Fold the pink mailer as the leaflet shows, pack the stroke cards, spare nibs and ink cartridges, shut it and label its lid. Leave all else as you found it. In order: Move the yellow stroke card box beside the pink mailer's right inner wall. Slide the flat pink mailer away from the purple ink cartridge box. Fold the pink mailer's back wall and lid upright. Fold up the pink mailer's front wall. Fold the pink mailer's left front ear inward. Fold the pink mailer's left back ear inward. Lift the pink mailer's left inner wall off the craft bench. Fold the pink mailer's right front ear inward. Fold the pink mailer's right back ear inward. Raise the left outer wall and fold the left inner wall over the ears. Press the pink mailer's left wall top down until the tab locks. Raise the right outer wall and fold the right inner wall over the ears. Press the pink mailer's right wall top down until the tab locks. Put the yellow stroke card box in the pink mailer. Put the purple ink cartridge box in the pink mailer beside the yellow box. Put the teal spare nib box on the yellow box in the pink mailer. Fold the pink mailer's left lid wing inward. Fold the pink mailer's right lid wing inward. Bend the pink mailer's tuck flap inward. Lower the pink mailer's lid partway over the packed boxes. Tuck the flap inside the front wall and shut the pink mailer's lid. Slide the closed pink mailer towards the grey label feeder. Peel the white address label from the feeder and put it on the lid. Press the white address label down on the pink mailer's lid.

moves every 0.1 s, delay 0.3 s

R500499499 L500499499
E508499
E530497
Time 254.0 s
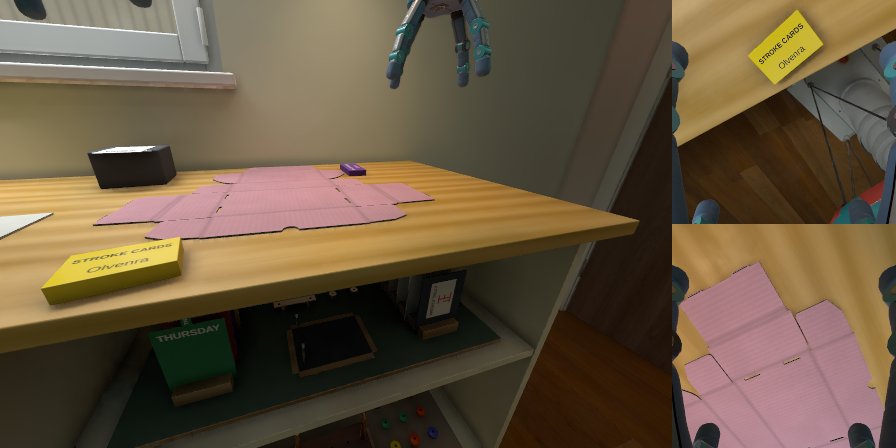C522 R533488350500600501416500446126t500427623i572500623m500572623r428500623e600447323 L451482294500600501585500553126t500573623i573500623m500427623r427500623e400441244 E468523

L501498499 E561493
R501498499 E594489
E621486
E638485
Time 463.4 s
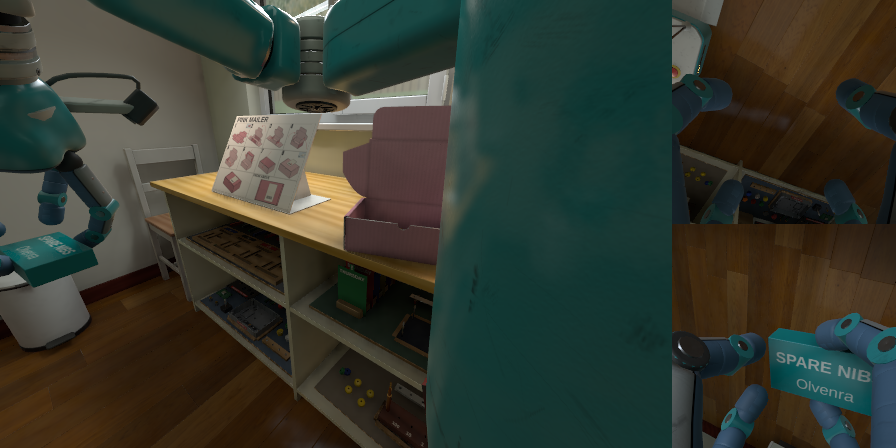C522 R437523296463591521521530407042t500477622i533500623m500532623r477500621e494487346 L407529218488599504424493436080t500547623i547500623m500453623r454500623e395479146 E440522

hold
hold
hold
hold
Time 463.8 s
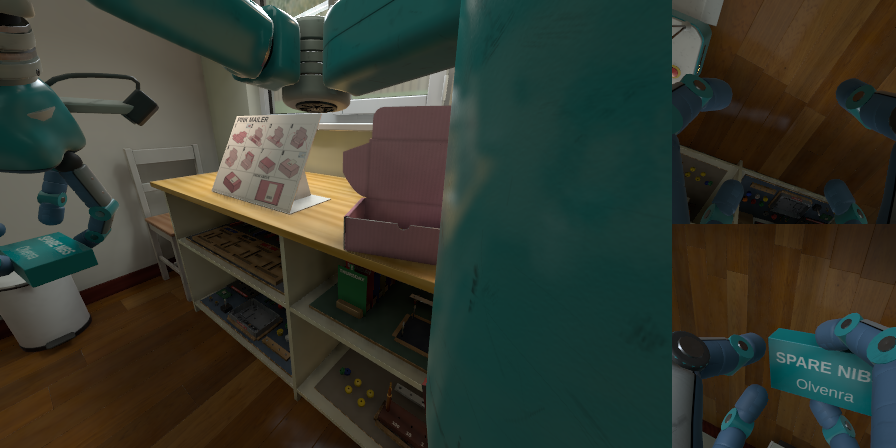C522 R437523296463591521521530407042t500477622i533500623m500532623r477500621e494487346 L407529219488599504424494436080t500547623i547500623m500453623r454500623e395479146 E440522

hold
hold
hold
hold
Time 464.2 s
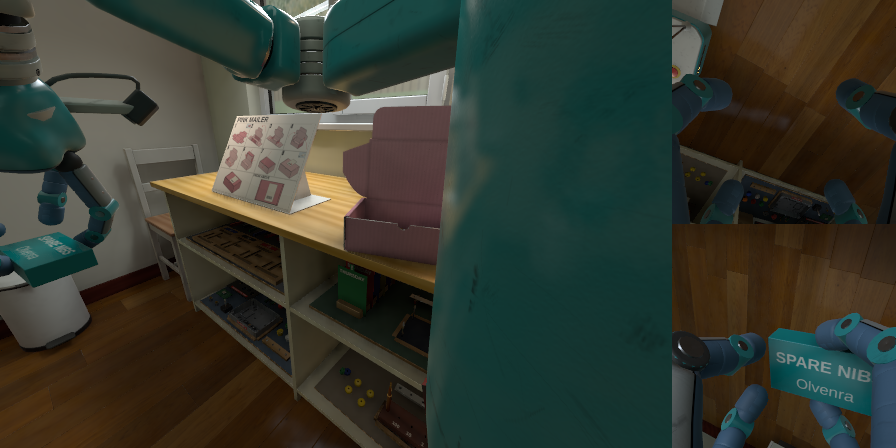C522 R437523296463591521521530407042t500477622i533500623m500532623r477500621e494487346 L407529219488599504424494436080t500547623i547500623m500453623r454500623e395479146 E440522

hold
hold
hold
hold
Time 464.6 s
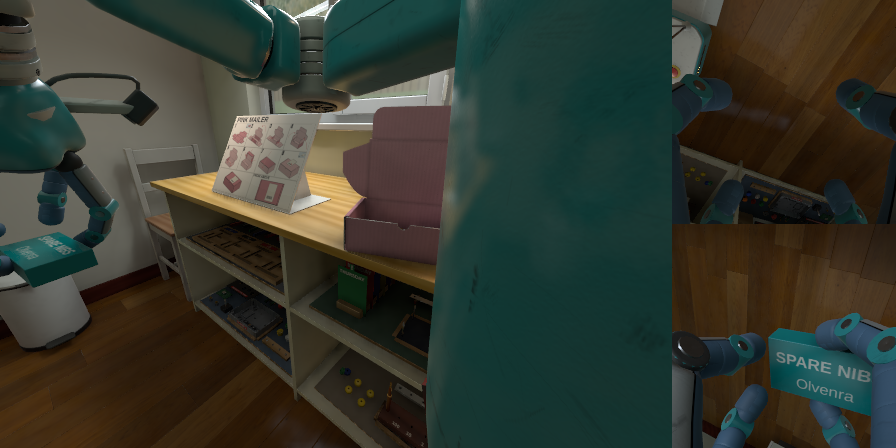C522 R437523296463591521522530407042t500477622i533500623m500532623r477500621e494487346 L407529219488599504424494436080t500547623i547500623m500453623r454500623e395479146 E440522

B500500498
B501500496
B502500493
B502500488
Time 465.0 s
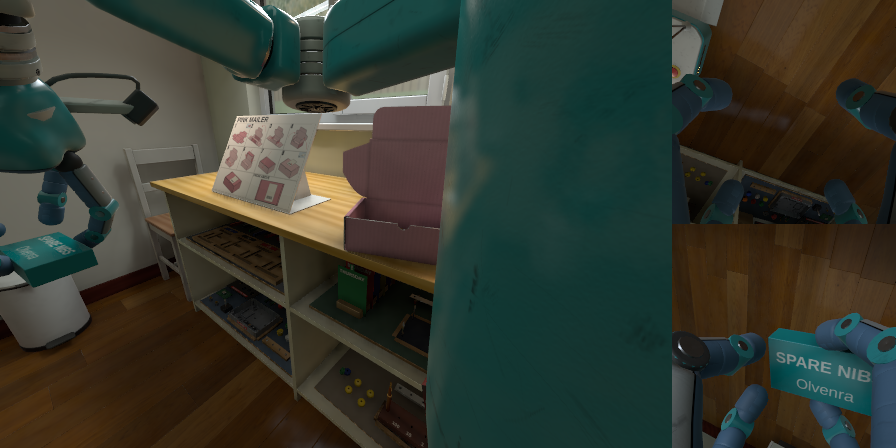C522 R437523296463591521521530407042t500477622i533500623m500532623r477500621e494487346 L407529219488599504424494436080t500547623i547500623m500453623r454500623e395479146 E440522

B502500485
B503499484
B503498483
B503498483
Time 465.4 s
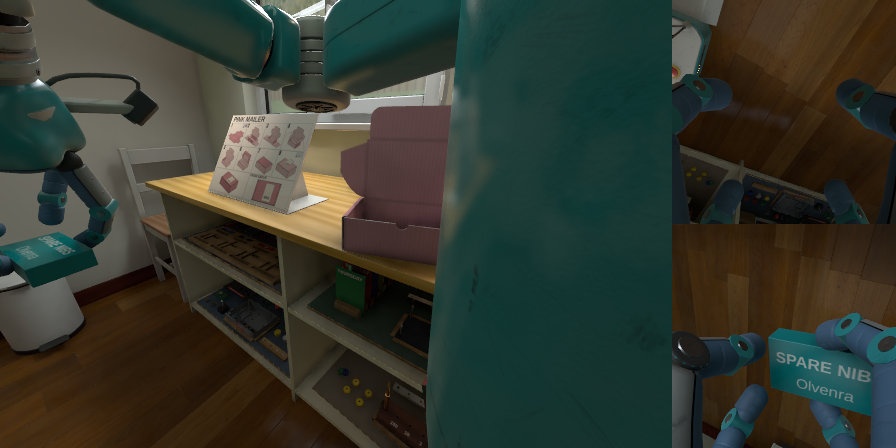C522 R437523296463591521521530407042t500477622i533500623m500532623r477500621e494487346 L407529218488599504424494436080t500547623i547500623m500453623r454500623e395479146 E440522

B504497484
B504496484
B504496484
B504495485
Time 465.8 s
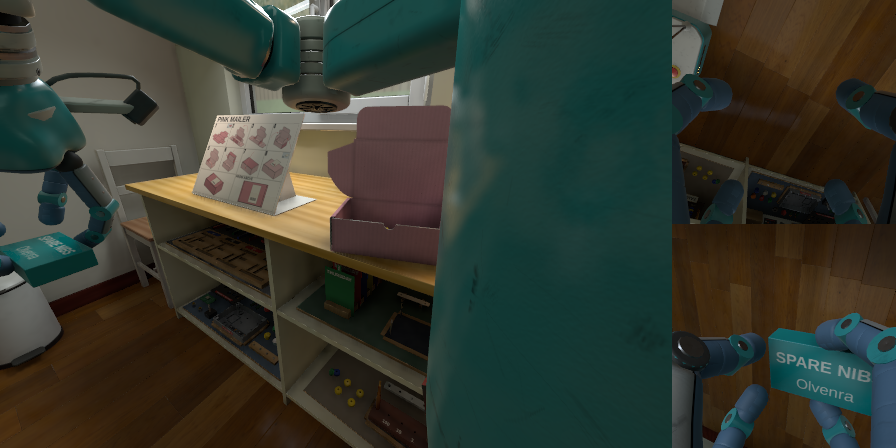C522 R437523296463591521521530407042t500477622i533500623m500532623r477500621e494487346 L407529218488599504424494436080t500547623i547500623m500453623r454500623e395479146 E440522

B504494487
B503493489
B502492491
B502492492
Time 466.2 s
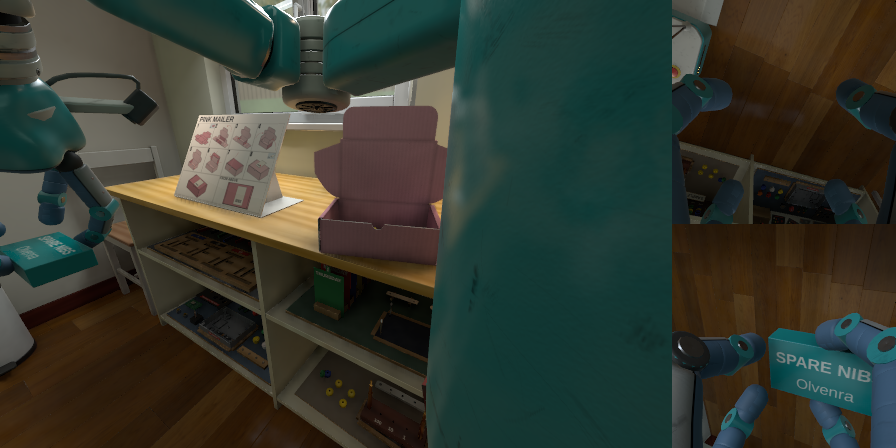C522 R437523296463591521521530407042t500477622i533500623m500532623r477500621e494487346 L407529218488599504424494436080t500547623i547500623m500453623r454500623e395479146 E440522

B502492493
B501491496
B500491498
B501491494
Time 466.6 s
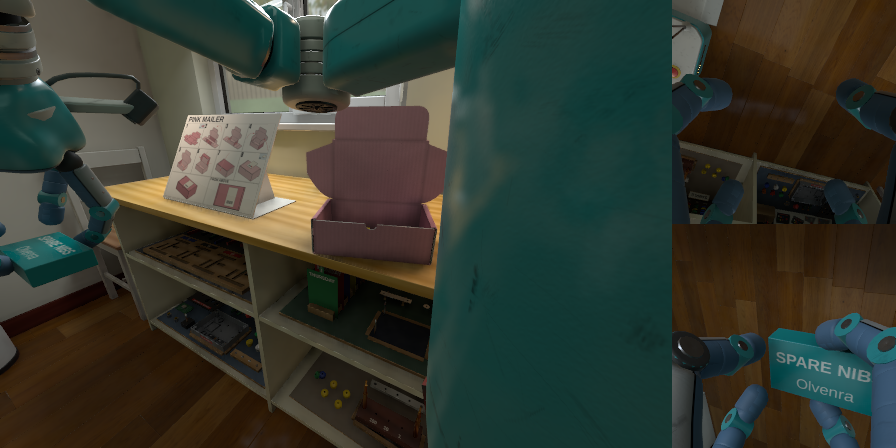C522 R437523296463591521522530407042t500477622i533500623m500532623r477500621e494487346 L407529218488599504424494436080t500547623i547500623m500453623r454500623e396479146 E440522

B503491487
B504490481
B506490476
R502498500 L501498500 B508488470
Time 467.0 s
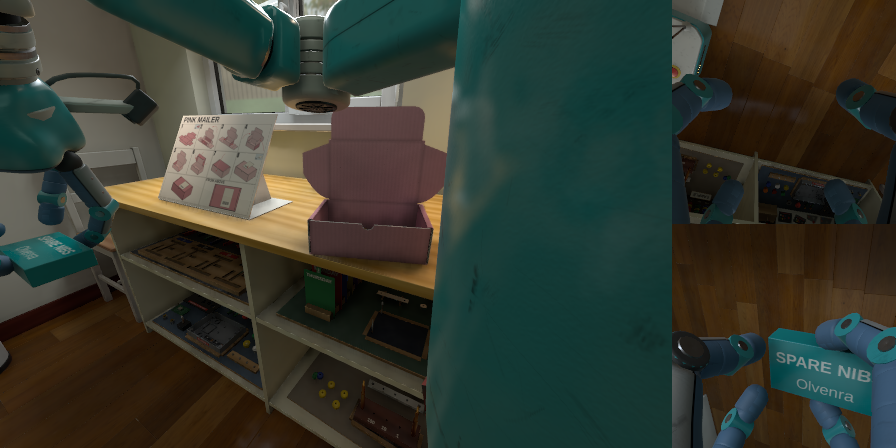C522 R437523296463591521521530407042t500477622i533500623m500532623r477500621e494487346 L407529219488599504424494436080t500547623i547500623m500453623r454500623e395479146 E440522

B510487466
B511486461
B513484458
L501499500 B515482456
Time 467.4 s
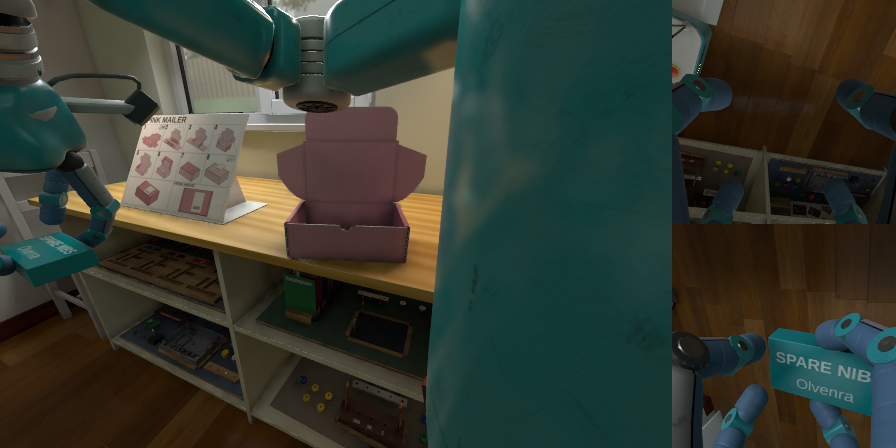C522 R437523296463591521521530407042t500477622i533500623m500532623r477500621e494487346 L407529219488599504424494436080t500547623i547500623m500453623r454500623e395479147 E440522

B516480455
B517479452
B519476450
L500499501 B521474446
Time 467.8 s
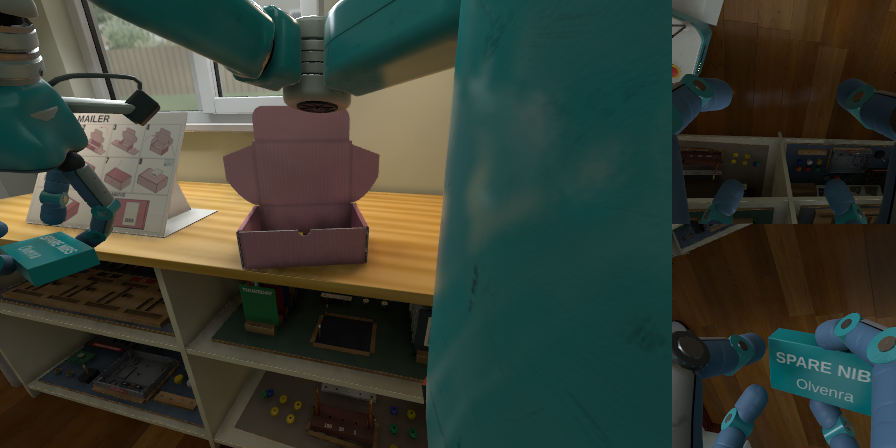C522 R437523296463591521521530407042t500477622i533500623m500532623r477500621e494487346 L407529219488599504424494436080t500547623i547500623m500453623r454500623e395479147 E440522

R500500501 B523472442
B524470441
B523468441
B522466442
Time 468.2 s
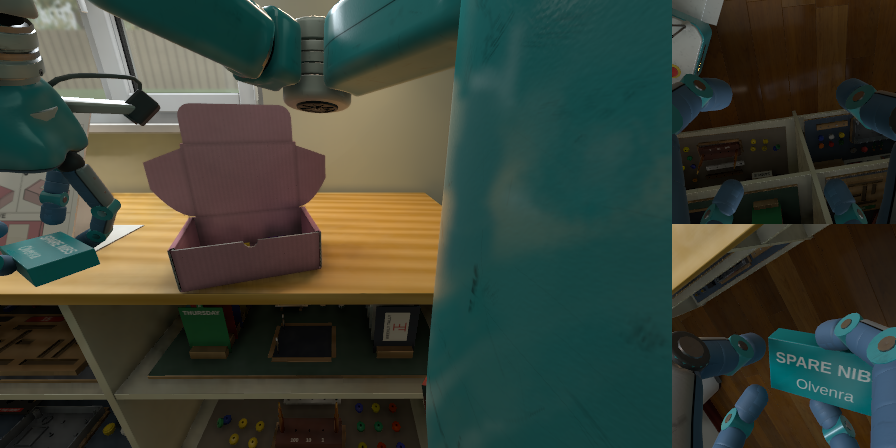C522 R437523296463591521521530407042t500477622i533500623m500532623r477500621e494487346 L407529219488599504424494436080t500547623i547500623m500453623r454500623e395479147 E440522

B522463443
B522461444
R500499501 B521459445
B520457449
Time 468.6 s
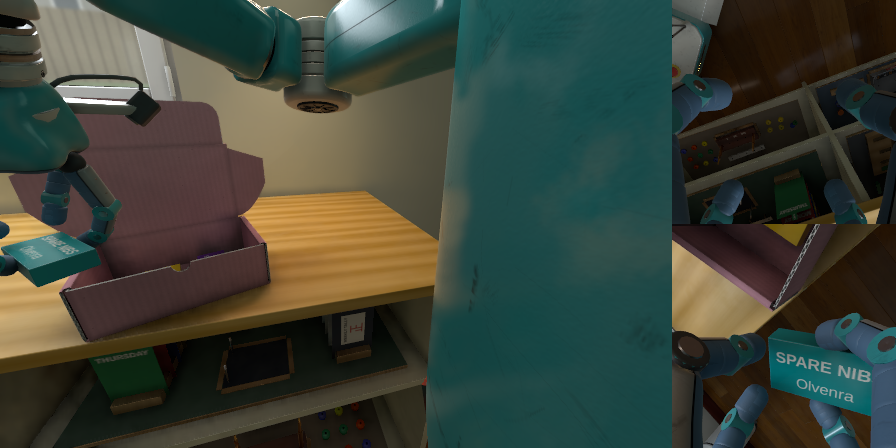C522 R437523296463591521521530407042t500477622i533500623m500532623r477500621e492487345 L407529219488599504424494436080t500547623i547500623m500453623r454500623e398479143 E440522

B519454454
B517452459
B515450463
B514448469
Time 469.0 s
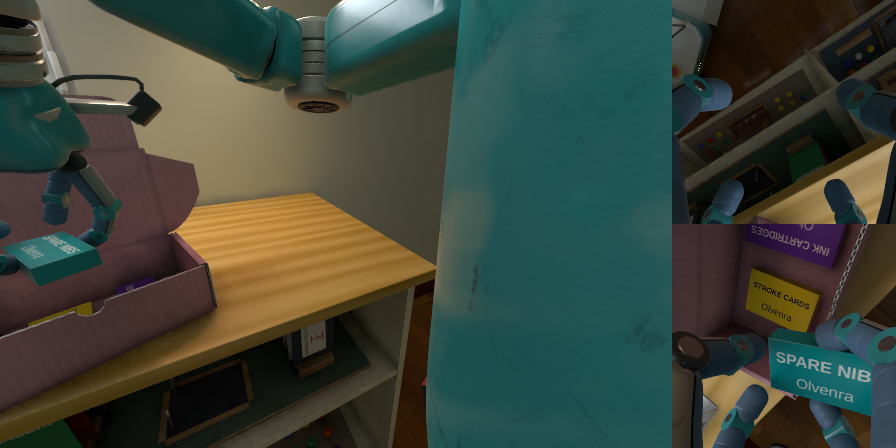C522 R437523296463591521521530407042t500477622i533500623m500532623r477500621e492487345 L407529219488599504424494436080t500547623i547500623m500453623r454500623e398479144 E440522

B512446475
B509445481
B507443488
B505441496
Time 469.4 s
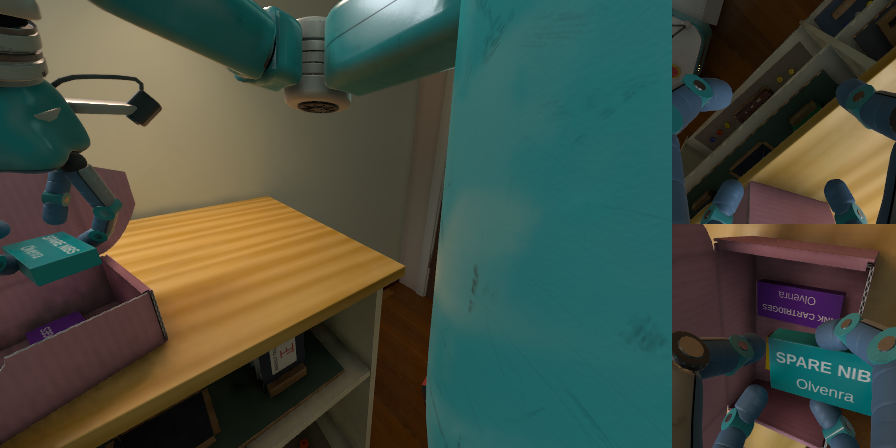C522 R437523296463591521522530407042t500477622i533500623m500532623r477500621e494487346 L407529219488599504424494436080t500547623i547500623m500453623r454500623e395479147 E440522

R501498499 B503440504
B501439511
L502498498
hold
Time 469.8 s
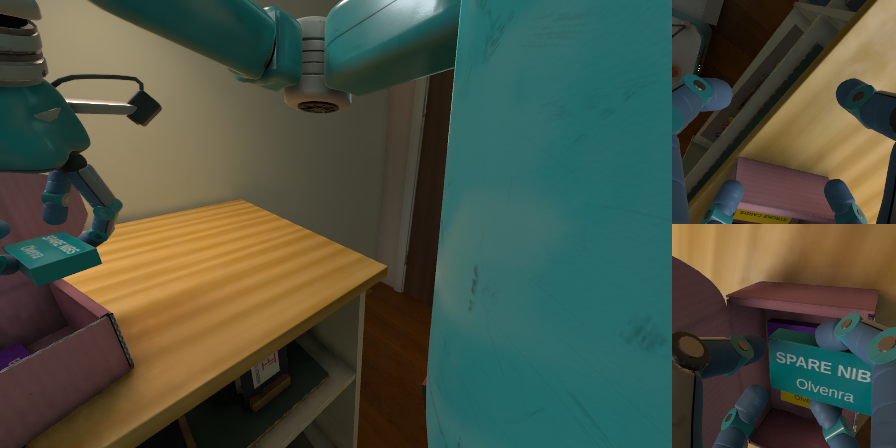C522 R437524296463591521522530407042t500477622i533500623m500532623r477500621e495487346 L407529219489599504424494436080t500547623i547500623m500453623r454500623e395479147 E440522

R500498498
hold
L501499502
hold
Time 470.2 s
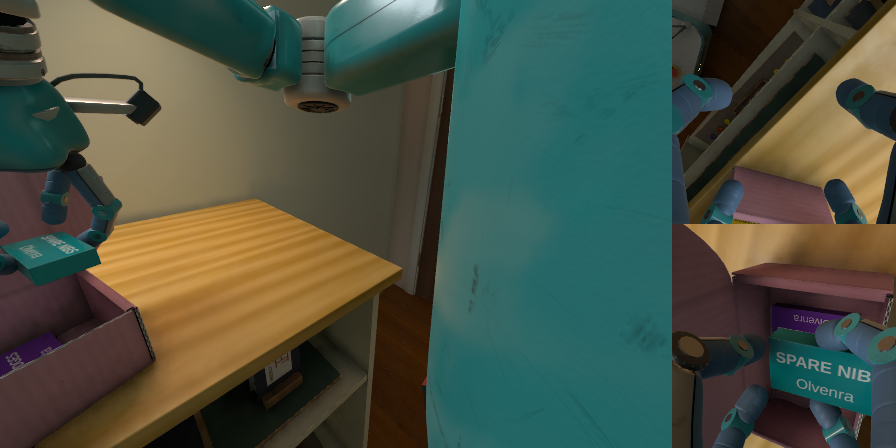C522 R437523296463591521522530407042t500477622i533500623m500532623r477500621e494487347 L407529219488599504424494436080t500547623i547500623m500453623r454500623e395479147 E440522

hold
hold
hold
hold
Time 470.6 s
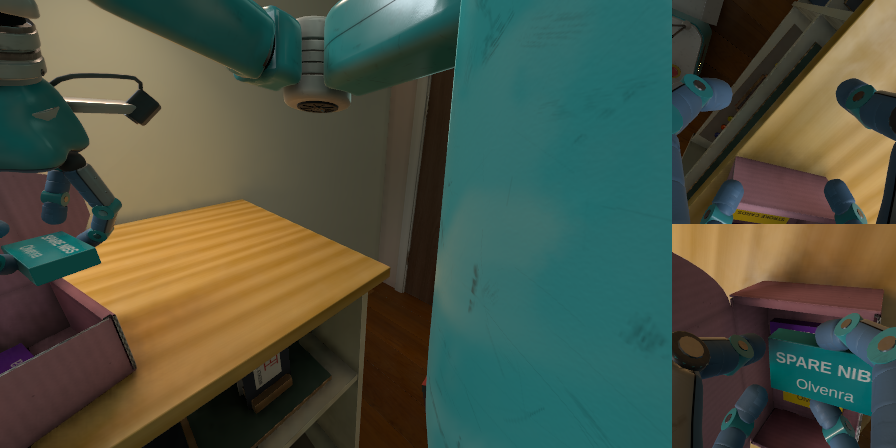C522 R437523296463591521522530407042t500477622i533500623m500532623r477500621e494487346 L407529219489599504424494436080t500547623i547500623m500453623r454500623e396479147 E440522

B500500497
R501499501
L499500501
R504499502500501500500 L501499504500501500500 E508500
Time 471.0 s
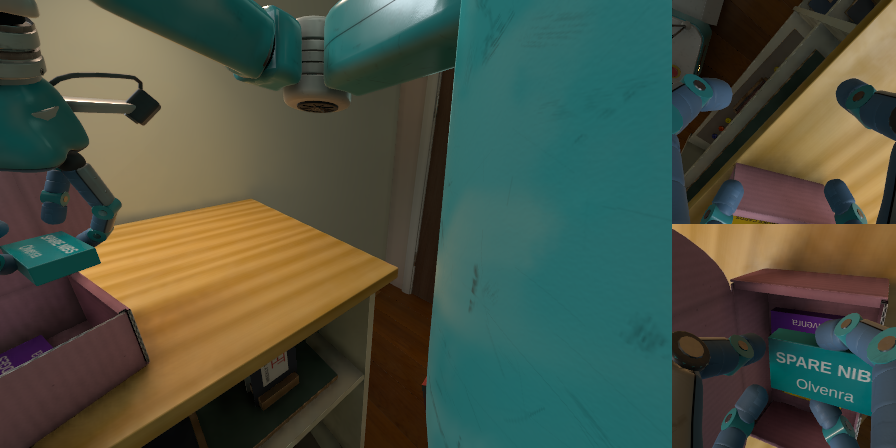C522 R437523296463591521522530407042t500477622i533500623m500532623r477500621e494487346 L407529219488599504424493436080t500547623i547500623m500453623r454500623e395479146 E440522

R505497500 L503497501 E529501
R500498498500500500500 L501498498500500500500 E560502
R498499499500499500500 L499499498500499500500 E593503
E620504
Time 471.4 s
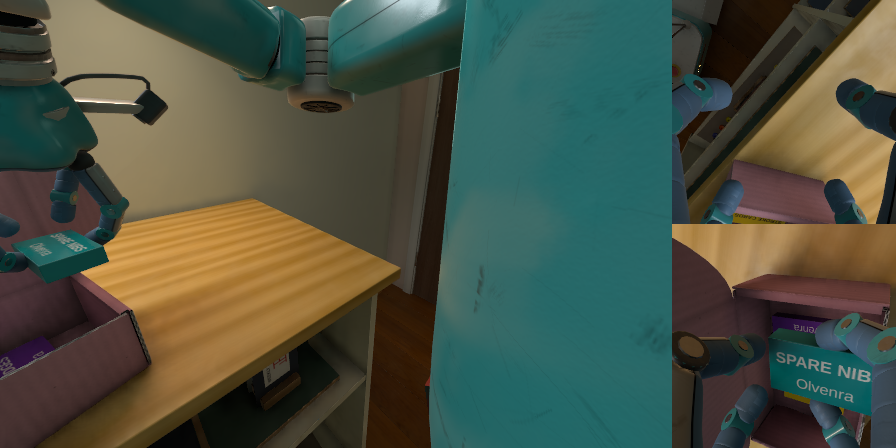C522 R440523299464591523517530406042t500477622i533500623m500532623r477500621e499487347 L407529223489599505421494440080t500547623i547500623m500453623r454500623e392479152 E442522

E635504
R500499499 E638505
R499499500 L500499499 E627504
E604504
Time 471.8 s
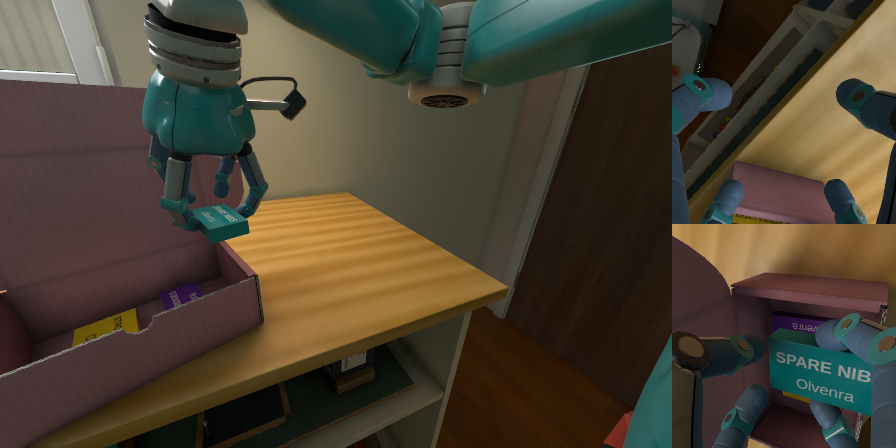C523 R479523319478591536474530408042t500477622i533500623m500532623r477500621e553486335 L416528265492599509402494481080t500547623i547500623m500453623r454500623e370479208 E469523

E570502
hold
hold
hold
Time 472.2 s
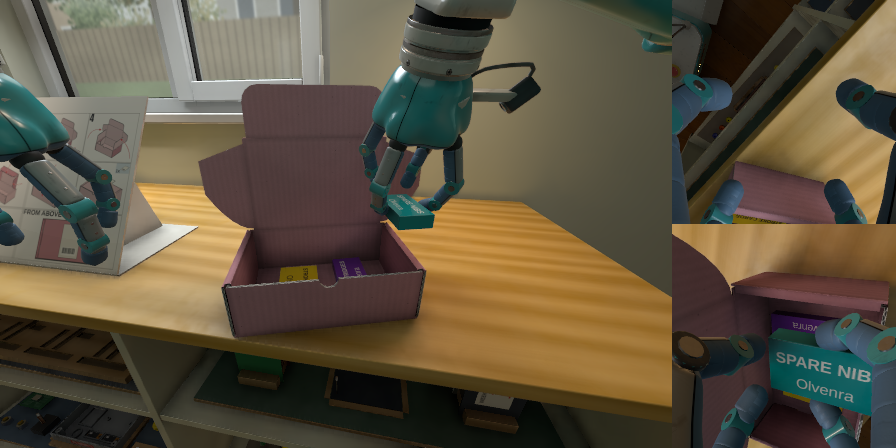C524 R525522318498591542434530431042t500477622i533500623m500532623r477500621e598486297 L444528301497599512405494529080t500547623i547500623m500453623r454500623e377478271 E497524

hold
hold
hold
hold
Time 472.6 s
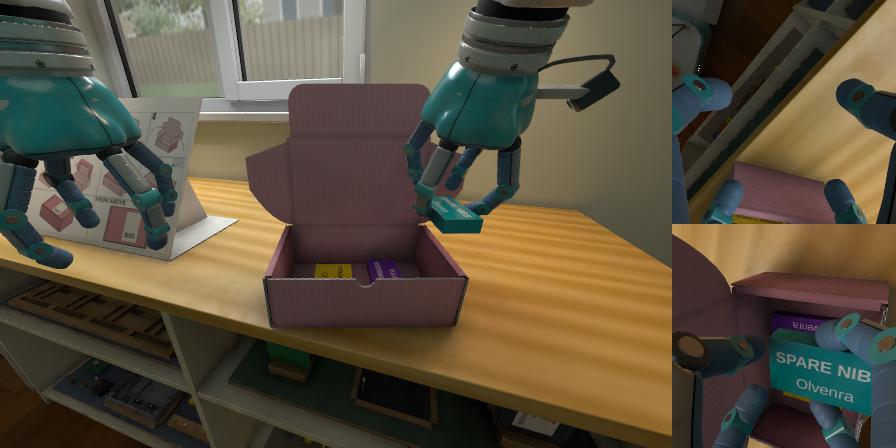C524 R530522317500591542430530435042t500477622i533500623m500532623r477500621e602486292 L448528304498599512406494534080t500547623i547500623m500453623r454500623e380478278 E500524

hold
hold
hold
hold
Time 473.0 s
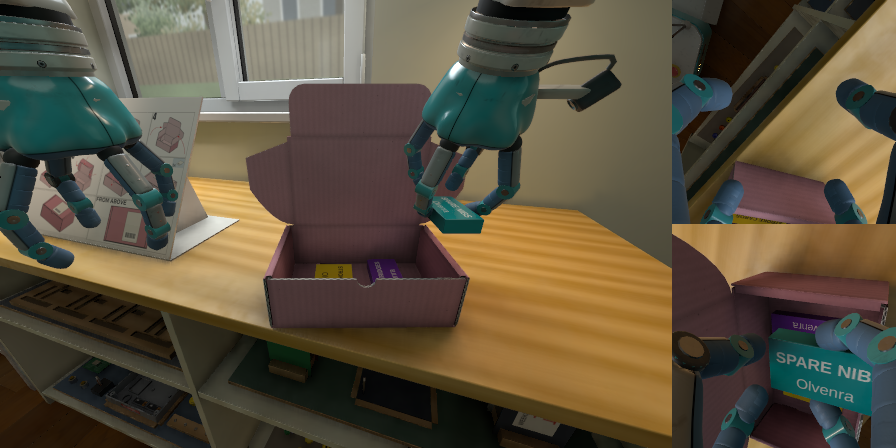C524 R530522317500591542430530435042t500477622i533500623m500532623r477500621e602486292 L448528304498599512406494534080t500547623i547500623m500453623r454500623e380478278 E500524

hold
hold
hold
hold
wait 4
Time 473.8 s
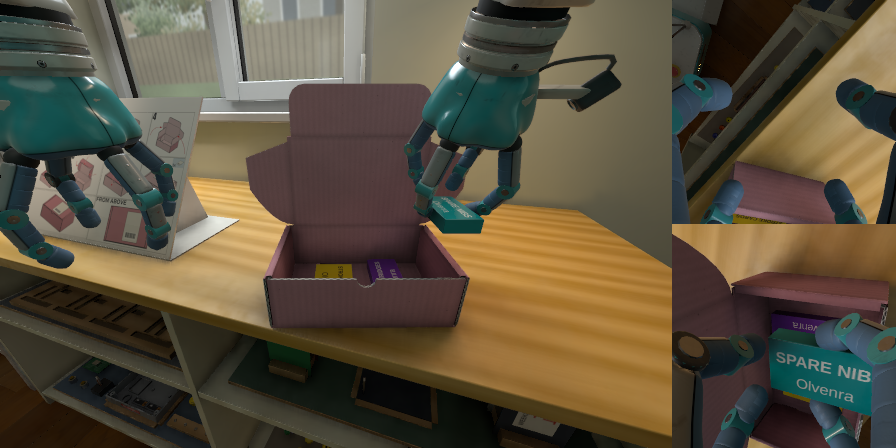C524 R530522317500591542430530435042t500477622i533500623m500532623r477500621e602486292 L448528304498599512406494534080t500547623i547500623m500453623r454500623e380478278 E500524

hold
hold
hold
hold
